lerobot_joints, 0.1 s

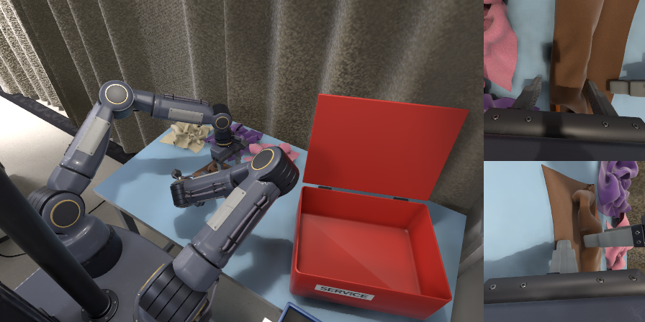R joints 1 65 39 123 -135 71 44, 471 13 18, 74 11 -67, 68 -12 73, 0. L joints 2 64 38 71 -48 66 -55, 559 1 33, -3 -17 -99, -98 18 0, 69. Torso joints 515. Base. Camera -66 -451 868, 59 38 -72, 54 -84 0
{"right_j1.pos": 1.1, "right_j2.pos": 64.7, "right_j3.pos": 39.3, "right_j4.pos": 122.5, "right_j5.pos": -135.0, "right_j6.pos": 70.7, "right_j7.pos": 44.1, "right_grip.pos": 0, "left_j1.pos": 1.7, "left_j2.pos": 64.4, "left_j3.pos": 37.7, "left_j4.pos": 70.8, "left_j5.pos": -48.0, "left_j6.pos": 66.1, "left_j7.pos": -55.5, "left_grip.pos": 63, "t1.pos": 515.4, "forward.pos": 0.0, "left.pos": 0.0, "turn_left.pos": 0.0}

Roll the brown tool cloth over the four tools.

{"right_j1.pos": 1.3, "right_j2.pos": 64.9, "right_j3.pos": 39.2, "right_j4.pos": 122.3, "right_j5.pos": -135.0, "right_j6.pos": 70.3, "right_j7.pos": 44.0, "right_grip.pos": 0, "left_j1.pos": 1.0, "left_j2.pos": 63.8, "left_j3.pos": 38.1, "left_j4.pos": 69.0, "left_j5.pos": -47.1, "left_j6.pos": 68.1, "left_j7.pos": -56.3, "left_grip.pos": 63, "t1.pos": 515.1, "forward.pos": 0.1, "left.pos": 0.0, "turn_left.pos": 0.0}
